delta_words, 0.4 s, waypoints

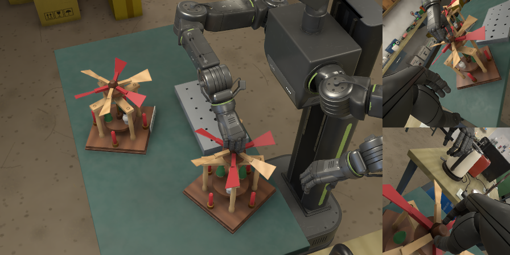R 108 1002 801, 0 100 1, 44 0 -90, 12, tips 13 22 104, 13 58 105, 5 36 63, -9 33 55, -18 32 50. L 307 971 650, 0 100 0, 96 0 -28, 36, tips 12 -15 104, 18 -63 105, 3 -64 105, -10 -64 102, -23 -66 92. Base. Camera 1233, -1 75 66, 100 1 0

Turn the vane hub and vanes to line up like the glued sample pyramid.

R down 1 tipaway 0 close 7t500504500i500494500m500499500r500500500l500500500 L right 0 open 1t500500500i500500500m500499500r500499500 B500501500
